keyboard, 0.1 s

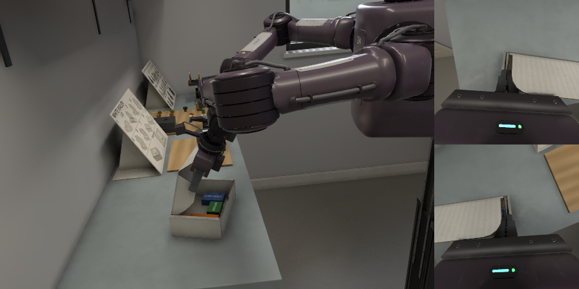R -55 456 1027, -42 90 10, 27 1 96, 2. L -101 455 832, -43 90 9, 18 -1 98, 2. Base. Camera 1476, -3 38 92, 100 8 0

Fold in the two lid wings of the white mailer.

R> d6 f5 s1 i1 j3 x2 L> d5 f5 s1 i1 j3 x2
